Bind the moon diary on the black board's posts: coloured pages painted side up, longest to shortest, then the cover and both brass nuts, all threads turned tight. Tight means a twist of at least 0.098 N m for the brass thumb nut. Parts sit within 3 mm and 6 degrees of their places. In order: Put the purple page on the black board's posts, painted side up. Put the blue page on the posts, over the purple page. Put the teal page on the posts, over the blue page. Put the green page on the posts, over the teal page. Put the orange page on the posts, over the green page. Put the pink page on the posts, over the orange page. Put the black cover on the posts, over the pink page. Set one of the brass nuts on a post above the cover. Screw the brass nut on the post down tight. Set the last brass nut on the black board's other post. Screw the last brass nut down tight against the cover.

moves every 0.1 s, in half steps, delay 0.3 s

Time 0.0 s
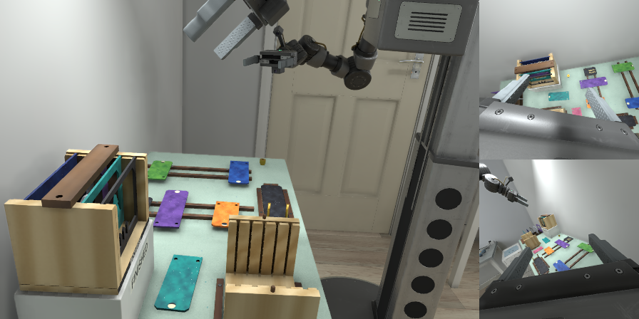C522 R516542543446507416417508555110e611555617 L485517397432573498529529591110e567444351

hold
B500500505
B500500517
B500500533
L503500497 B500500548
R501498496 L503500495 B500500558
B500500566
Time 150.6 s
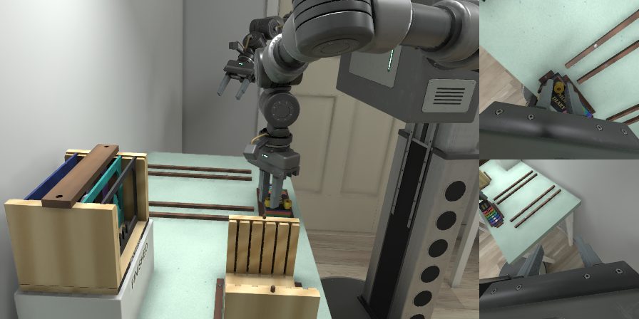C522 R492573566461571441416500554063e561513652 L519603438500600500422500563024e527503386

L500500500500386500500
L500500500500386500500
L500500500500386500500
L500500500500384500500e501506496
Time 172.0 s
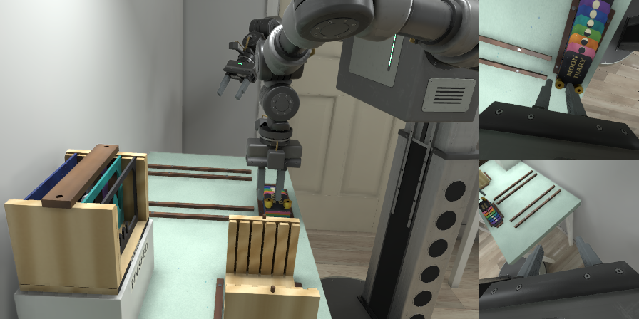C522 R492573566461571441416500554063e561513652 L519596437500600500600500505027e529493386

L515454428e563462437
L512468450e546476460
L506484474
hold
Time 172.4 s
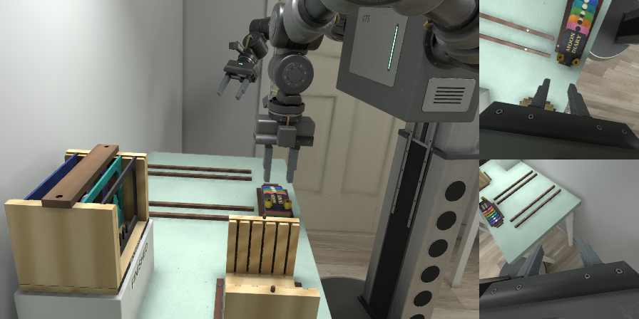C522 R492573566461571441416500554063e561513652 L522581423500600500600500505050e542482372

hold
L500500500
hold
hold
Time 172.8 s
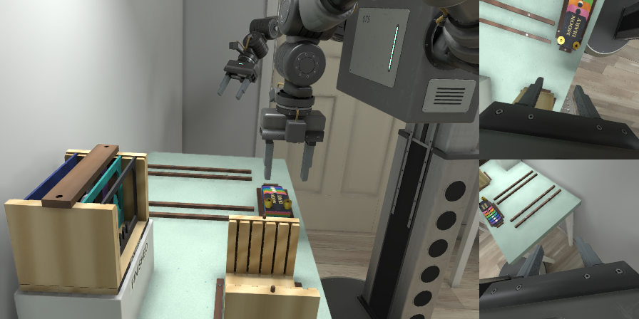C522 R492573566461571441416500554063e561513652 L524578419500600500600500505060e545481369

hold
hold
hold
hold
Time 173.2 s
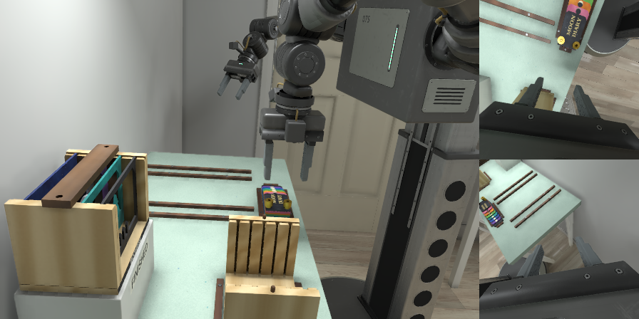C522 R492573566461571441416499554063e561513652 L524578419500600500600500505060e545481369

hold
hold
hold
hold
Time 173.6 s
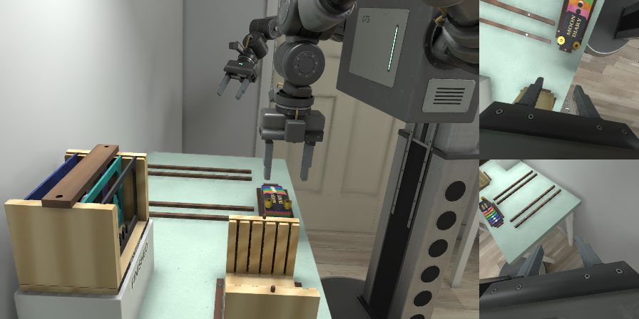C522 R492573566461571441416499554063e561513652 L524578419500600500600500505060e545481369

done
